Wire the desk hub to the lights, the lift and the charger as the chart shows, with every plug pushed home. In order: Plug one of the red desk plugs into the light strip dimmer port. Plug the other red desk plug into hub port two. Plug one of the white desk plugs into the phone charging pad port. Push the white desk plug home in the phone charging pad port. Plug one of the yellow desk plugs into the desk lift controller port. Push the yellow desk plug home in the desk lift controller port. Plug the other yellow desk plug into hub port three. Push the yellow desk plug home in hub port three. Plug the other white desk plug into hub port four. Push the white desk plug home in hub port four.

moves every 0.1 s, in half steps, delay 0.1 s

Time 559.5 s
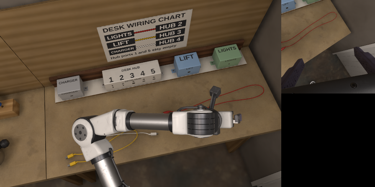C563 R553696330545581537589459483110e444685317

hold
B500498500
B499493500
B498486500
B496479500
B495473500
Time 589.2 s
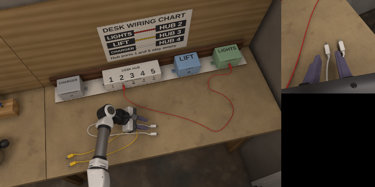C563 R489781355572570500499500400030e450726265

Re527576498
Re531574503
R503500499e535572508
Re538568512
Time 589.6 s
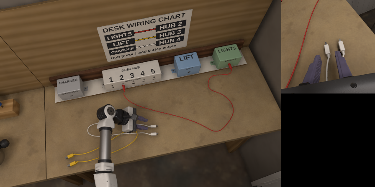C563 R489781355572570500500500400030e455742265

Re535558512
hold
hold
hold
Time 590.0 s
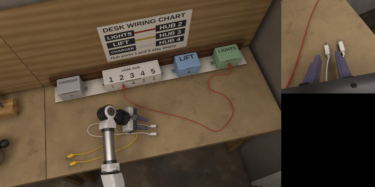C563 R489781355572570500500500400030e461753266

hold
R521516504499498497500
R542530505
R545540504
R529538502
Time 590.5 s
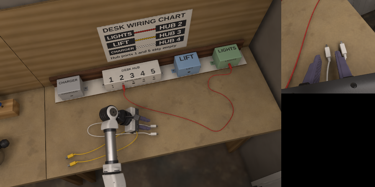C563 R493784356572569500500500400030e462755266

R513534501
R506528499
R500518500
R500512500499500502470
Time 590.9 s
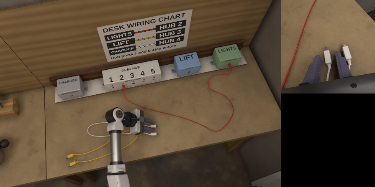C563 R497790356573569500500500400030e465758266

hold
hold
hold
R502512501
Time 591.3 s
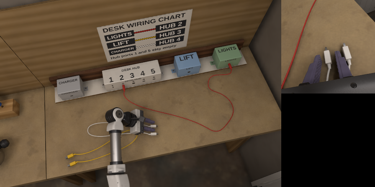C563 R497790356573569500500499400029e465758266

hold
R502512504502498501500
hold
hold
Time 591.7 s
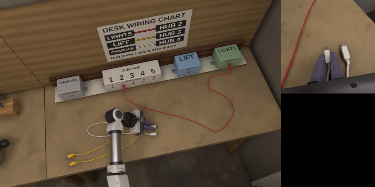C563 R496790355573569500500499400011e464758266

R501502503502492497500
R500490500504484490500
R498476499507472485500
R495464497508466484500
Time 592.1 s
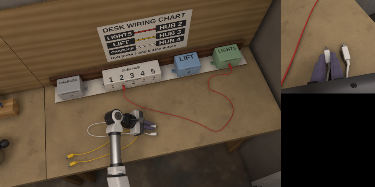C563 R496789356575567504506500400011e465760264

R491460499507464481500
R487460501507464481500
R485462502507464481500
R483462501509464482500
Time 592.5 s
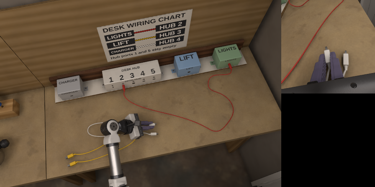C563 R495782356578557526529503404011e469766254

R480464502509464482500e542540463
R476466501509462482500
R473468502507462481500
R473470502507464481500
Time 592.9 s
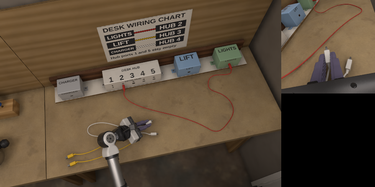C563 R491774356575545549553503415011e477773246

R470472503509464482500
R469472504509464482500
R467474503509464482500
R467474503509464482500
